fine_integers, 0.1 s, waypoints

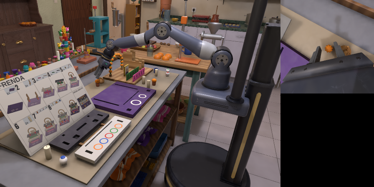R 787 202 88, 34 36 -87, 73 -69 0, 44. Base. Camera -22 1249 595, 38 -82 -44, -90 -44 4
78685,20169,8789,-26180,-11301,-7026,4418,0,0,0

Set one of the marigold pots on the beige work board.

78588,20209,5623,-26139,-11366,-7000,4418,-13,-11,2
